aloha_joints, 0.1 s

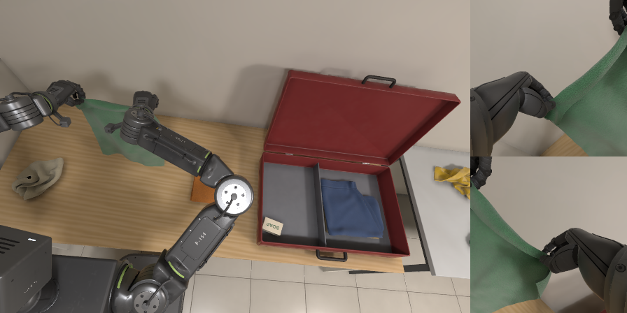R joints 120 39 -96 107 63 -66 67, 580 -82 1302, 37 7 -93, 91 16 38, 0, tips 19 38 102, 21 52 106, 4 47 105, -11 42 103, -23 43 92. L joints 119 43 -94 109 63 -68 65, 580 115 1302, 37 -5 -93, -92 13 -38, 0, tips 14 -37 102, 14 -50 105, 3 -48 104, -11 -44 102, -23 -45 92. Torso joints 803. Base. Camera 105 -328 1965, 45 -7 -89, 7 -99 12
[2.068, 0.759, -1.640, 1.898, 1.093, -1.187, 1.141, 0.00, 0.014, -0.037, 0.102, 0.014, -0.050, 0.105, 0.003, -0.048, 0.104, -0.011, -0.044, 0.102, -0.023, -0.045, 0.092, 2.094, 0.681, -1.673, 1.871, 1.104, -1.160, 1.175, 0.00, 0.019, 0.038, 0.102, 0.021, 0.052, 0.106, 0.004, 0.047, 0.105, -0.011, 0.042, 0.103, -0.023, 0.043, 0.092, 0.803, 0.000, 0.000, 0.000]

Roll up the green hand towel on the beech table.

[2.069, 0.759, -1.640, 1.899, 1.093, -1.187, 1.141, 0.00, 0.017, -0.060, 0.089, 0.017, -0.031, 0.098, 0.004, -0.041, 0.101, -0.011, -0.044, 0.102, -0.023, -0.045, 0.092, 2.094, 0.681, -1.672, 1.872, 1.104, -1.161, 1.175, 0.00, 0.017, 0.061, 0.088, 0.016, 0.030, 0.097, 0.004, 0.040, 0.101, -0.011, 0.042, 0.103, -0.023, 0.043, 0.092, 0.803, 0.000, 0.000, 0.000]
